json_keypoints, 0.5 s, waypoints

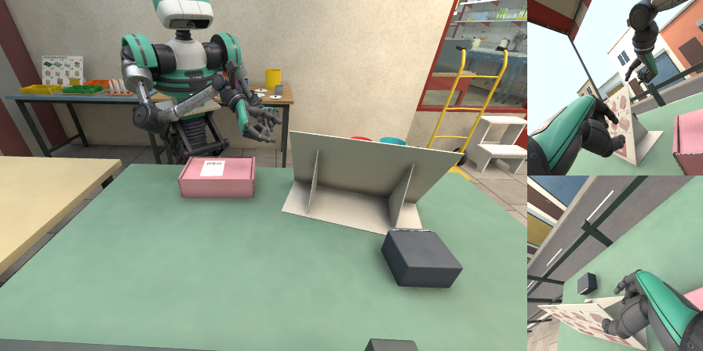R 717 -54 1039, 71 63 -31, 45 -74 -50, 34, tips 15 13 124, 15 80 125, 6 43 74, -10 40 66, -21 39 59. L 539 81 946, 74 -29 -60, -61 7 -79, 11, tips 15 -28 124, 15 -66 126, 7 -44 74, -10 -40 66, -22 -39 59. Base. Camera 1204 -495 1297, -65 54 -53, 63 77 1
{"right": {"points": [631.9, -130.2, 1076.0, 705.2, -34.3, 1052.6, 729.3, -74.1, 1026.1], "thumb": [14.8, 13.1, 124.2], "index": [14.8, 79.7, 125.4], "middle": [6.5, 43.5, 73.8], "ring": [-9.9, 40.2, 65.8], "little": [-21.1, 39.5, 59.2]}, "left": {"points": [449.4, 115.4, 1018.8, 529.1, 81.9, 934.1, 548.3, 79.6, 958.9], "thumb": [14.9, -28.1, 124.1], "index": [15.5, -65.5, 125.6], "middle": [6.6, -43.5, 74.0], "ring": [-9.7, -40.4, 65.7], "little": [-21.5, -39.4, 59.1]}, "base": [0.0, 0.0, 0.000]}

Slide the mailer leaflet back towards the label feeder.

{"done": true}
